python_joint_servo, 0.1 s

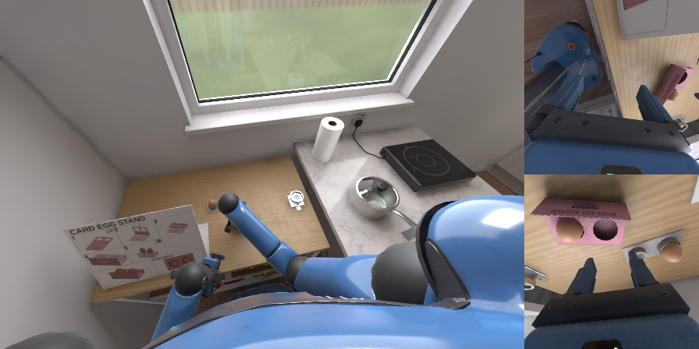R joints -36 12 95 -16 -92 45, 504 15 912, 36 -8 -93, 20 98 -1, 58. L joints -29 -32 142 -1 -98 -86, 252 124 939, 19 -9 -98, 89 -41 21, 94. Torso joints 746. Base. Camera 104 -16 1665, 61 -13 -78, -22 -98 0
right.servo_j([-0.627, 0.202, 1.666, -0.284, -1.606, 0.783])
right.gripper.move(0.058)
left.servo_j([-0.512, -0.566, 2.484, -0.020, -1.704, -1.499])
left.gripper.move(0.094)
torso.move(0.746)
base.move(0.000, 0.000, 0.000)

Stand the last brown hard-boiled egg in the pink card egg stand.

right.servo_j([-0.639, 0.309, 1.534, -0.236, -1.539, 0.630])
right.gripper.move(0.061)
